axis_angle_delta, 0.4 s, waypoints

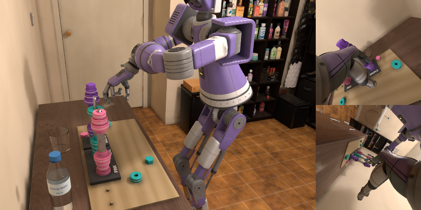R 329 -352 204, 94 30 -15, -30 95 0, 96, tips 15 -12 123, 21 106 124, 4 106 125, -13 107 122. L 467 45 195, 0 0 -100, -100 -2 0, 64, tips 15 -7 124, 24 -86 125, 6 -86 125, -10 -40 66. Base. Camera 666 1133 677, -30 -85 -42, -95 32 3

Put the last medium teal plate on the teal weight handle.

right position: 0.0 0.0 0.0; thumb: 0.0 0.0 0.0; ring: 0.0 0.0 0.0
left position: 3.9 -9.4 -12.3; rotation: -0.74 -0.57 -0.36 0.2; gripper: 6.4; thumb: 0.0 0.0 0.0; index: 0.0 0.0 0.0; middle: 0.0 0.0 0.0; ring: 0.0 0.0 0.0
